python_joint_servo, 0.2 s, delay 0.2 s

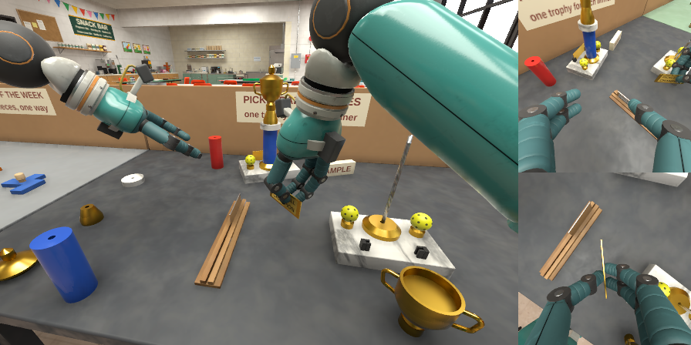R joints 56 9 -28 96 30 -107 103, 493 10 867, 23 17 -96, 62 -78 1, 0, tips 0 -8 145, 12 6 146, -12 7 146. L joints 44 67 -35 103 -96 41 -105, 563 216 916, 53 -57 -63, -74 -68 -1, 67, tips 0 43 145, 12 -42 147, -12 -41 147. Torso joints 468. Base. Head 9 26. Camera 198 14 1049, 89 14 -44, 16 -99 0
right.servo_j([0.969, 0.164, -0.493, 1.669, 0.522, -1.875, 1.805])
right.gripper.move(0.000)
right.move_thumb(0.000, -0.008, 0.145)
right.move_index(0.012, 0.006, 0.146)
right.move_middle(-0.012, 0.007, 0.146)
left.servo_j([0.771, 1.174, -0.608, 1.797, -1.684, 0.719, -1.834])
left.gripper.move(0.067)
left.move_thumb(0.000, 0.043, 0.145)
left.move_index(0.012, -0.042, 0.147)
left.move_middle(-0.012, -0.041, 0.147)
torso.move(0.468)
base.move(0.000, 0.000, 0.000)
head.move(0.156, 0.455)

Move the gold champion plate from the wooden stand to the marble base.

right.servo_j([0.956, 0.444, -0.542, 1.793, 0.850, -1.791, 1.595])
right.move_thumb(0.000, 0.002, 0.140)
right.move_index(0.012, -0.002, 0.143)
right.move_middle(-0.012, 0.000, 0.143)
left.servo_j([0.772, 1.175, -0.607, 1.799, -1.684, 0.720, -1.832])
left.gripper.move(0.068)
left.move_middle(-0.012, -0.042, 0.147)
head.move(0.158, 0.453)
